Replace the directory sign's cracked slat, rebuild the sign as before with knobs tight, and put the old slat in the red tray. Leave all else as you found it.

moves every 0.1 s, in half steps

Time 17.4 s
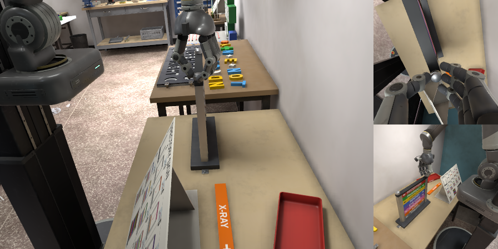C528 R501567459500600500595500470024t500477675i530517677m500524678r470517677e428431451

R502500500500396500500t500507499i500499500m500491498r500499500
R502502502500396500500t500505499m500492498
R502502502500396500500t500503499i500502500m500493498r500502500
R502502502500396500500t500502500i500503501r500503501
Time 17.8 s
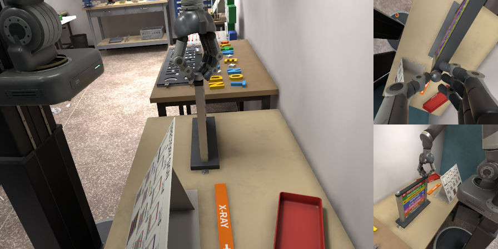C528 R501567458500600500588500547025t500476675i530517677m500524678r470517677e429431448

R500502502500396500500t500501500m500495499
R500502502500394500500i500502501m500495499r500502501
R500502502500394500500
R500502502500396500500i500501500r500501500
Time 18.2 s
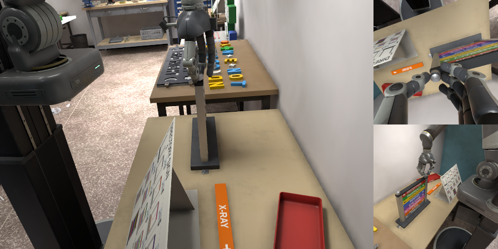C528 R501567459500600500528500596025t500475676i530520678m500523678r470520678e429432446

R498502500500396500500m500496499r500501500
R498502500500396500500t500502499i500501500m500497499
R500502500500396500500
R500502500500396502500t500503499m500496499
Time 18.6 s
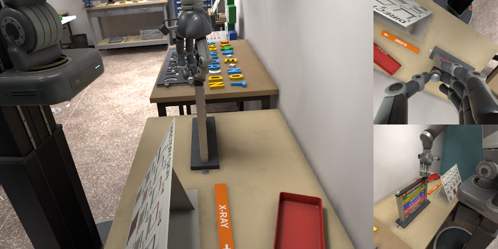C528 R501567459500600500451500587025t500475675i530520678m500523678r470520678e429432442

R500502500500396502500t500505499i500499500m500495499r500499500
R500502502500410500500t500504499m500496499
R498502500500442500500t500501500i500499500m500499500r500499500
R498502500500472500500t500498500i500502500m500501500r500502500
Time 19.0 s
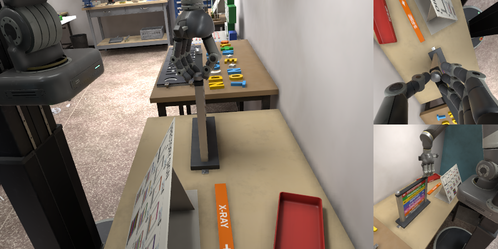C528 R501567459500600500412500547026t500475676i530520677m500524679r470520678e429432439

R500502502500490500500t500496500i500504500m500503500r500504500
Rt500495500i500505500m500504500r500505500
Rt500494500i500507500m500506500r500507500
Rt500496500i500506500m500504499r500506500
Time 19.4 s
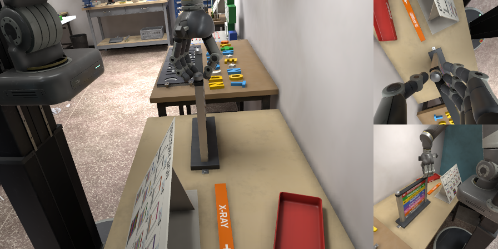C528 R501567459500600500411500545036t500470676i530525678m500528679r470526678e430433439

hold
R500500498500516500500i500503500r500503500
R500498498500556500500
R498498500500590500500
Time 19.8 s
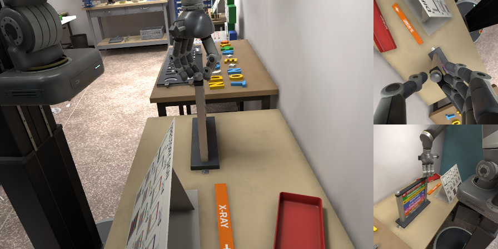C528 R501567459500600500428500569038t500468676i530529678m500530678r470529678e429432440

R498498502500602500500
R500498500500604500500
R502496500500604500500
R500496500500604500500
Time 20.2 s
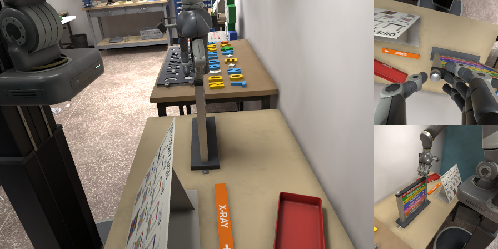C528 R501566459500600500499500600038t500468676i530529678m500530678r470530678e429432444

R500498500500604500500
R500500500500602500500
R500500500500602500500
R498500498500600500500
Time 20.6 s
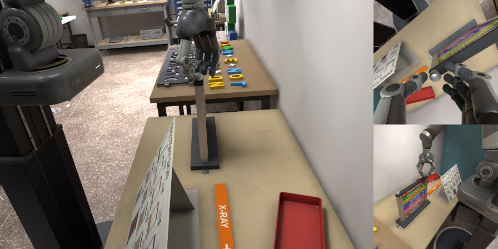C528 R501566459500600500571500571038t500468676i530529678m500530678r470530678e428431447

R498500500500598500500
R500500500500598500500
R500500500500598500500
R500500500500598500500
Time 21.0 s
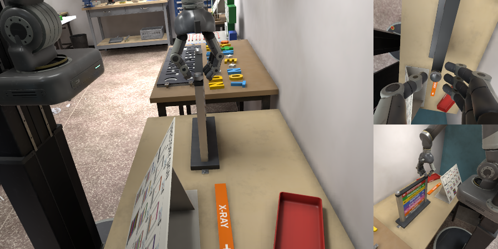C528 R501566459499600500599501512038t500468676i530529678m500530678r470530678e428431449

R500500500500598500500
R500500500500598498500
R500500500500598498500
R500500500500598500500
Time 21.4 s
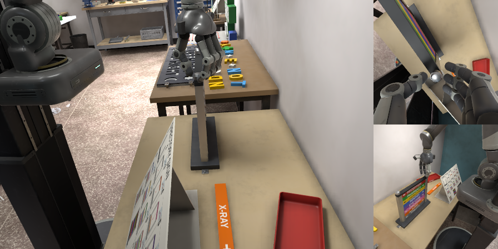C528 R501566459500600500574500433038t500468676i530529678m500530678r470530678e428431452

R500500500500598500500
R500500500500598500500
R500500500500598500500
R500500500500598500500
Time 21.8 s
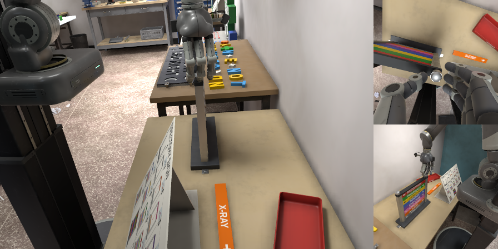C528 R501566459500600500508500400038t500468676i530529678m500530678r470530678e428431454

R500502500500598500500
R500502500500598500500t500504500i500496500m500496500r500496500
R500502498500598500500
R500502500500600500500t500504500m500496500
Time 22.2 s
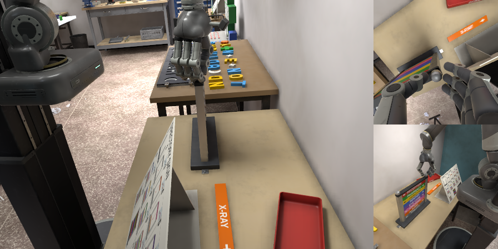C528 R501567459500600501437500423033t500471676i530526678m500527678r470527678e428431457

R500504500500600500500t500504500i500496500m500496500r500496500
R500504500500588500500t500504500i500496500m500496500r500496500
R500502498498550500500t500504499i500499500m500498500r500499500
R500500500498516500500t500514495i500494498m500493498r500494498
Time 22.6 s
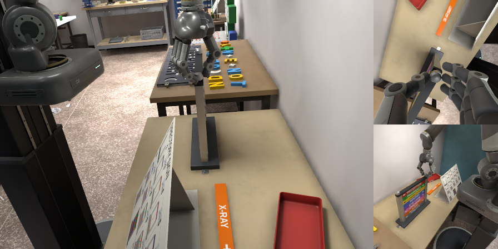C528 R501567459500600500407500464027t500474675i530523678m500524678r470523678e428432460

Rt500524490i500489496m500487496r500489496
Rt500527488i500487496m500485495r500487496
R498498498500490500500t500524489i500490497m500483494r500490497
R494498498500452500500t500520492i500495499r500495499
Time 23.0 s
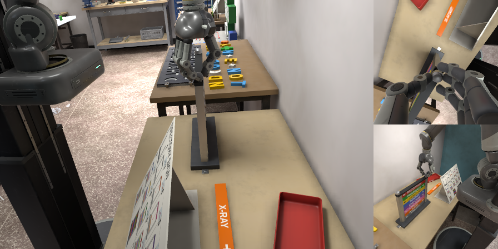C528 R502567459500600500410500457023t500481673i530511674m500526678r470511674e428432460

R494500496500414500500t500514495i500501501m500485496r500501501
R494500496500398502500t500507498i500505502m500488497r500505502
R496502494500398502500t500502500i500508503m500491498r500507503
R498502494500400500500t500500501i500508503m500492498r500508503
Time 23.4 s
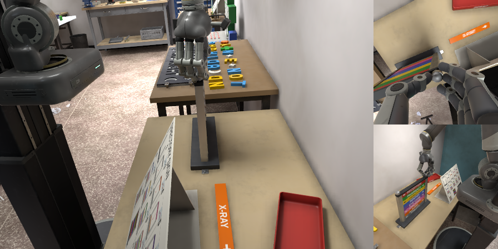C528 R501567459500600500463500407024t500479674i530516676m500526679r470515676e428432457

R498502496500400500500t500499501i500506502m500493498
R500502496500400500500i500504501r500504501
R500502498500400500500t500500501m500495499r500503501
R500502498500398500500i500502501
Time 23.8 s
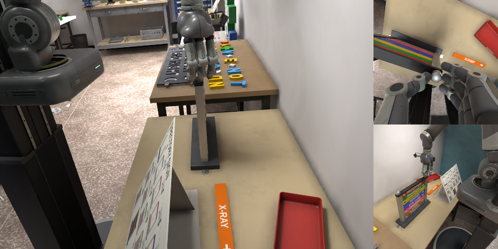C528 R501567459500600500537500407026t500476676i530521677m500525678r470520678e428431454

R500500498500398500500t500502499i500501500m500494498r500501500
R502500500500400500500t500502499m500496499
R502500500500400500500t500501499i500501500r500501500
R500500500500398500500t500502499
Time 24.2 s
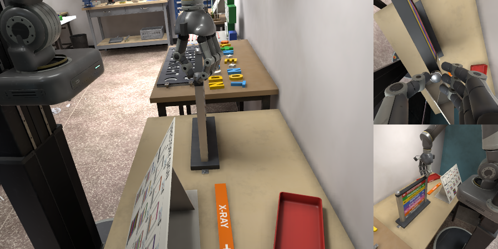C528 R501567459500600500592500460026t500475676i530521677m500524678r470521677e428431451

R500500500500396500500t500505499i500499500m500495499r500499500
R500500500500396500500t500509497i500497499m500493498r500497499
R500500500500396500500t500510497i500496499m500492498r500496499
R500500500500398500500t500509497
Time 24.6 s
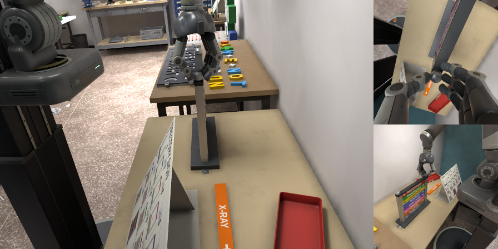C528 R501567459500600500593500538025t500476676i530519677m500524678r470519677e429431449

R502500502500398500500t500507498i500499500m500493498r500499500
R502500502500398500500t500504499i500501501m500495499r500501501
R502500502500396500500t500503499i500502501r500502501e503502480
R500500502500396500500t500502499i500503501m500496499r500503501
